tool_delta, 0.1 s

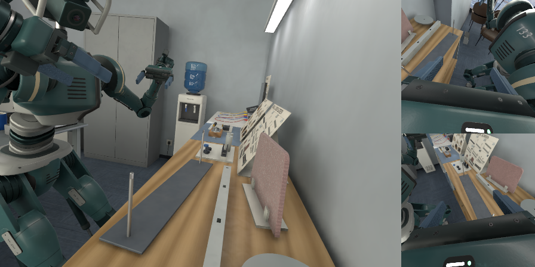R -222 17 448, 51 44 74, 85 -15 -50, 110. L -196 29 962, -11 45 -88, -99 -4 10, 110. Base. Camera 337, 2 22 97, 99 -11 0

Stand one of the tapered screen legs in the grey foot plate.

R500500500 L500500500 B504472492
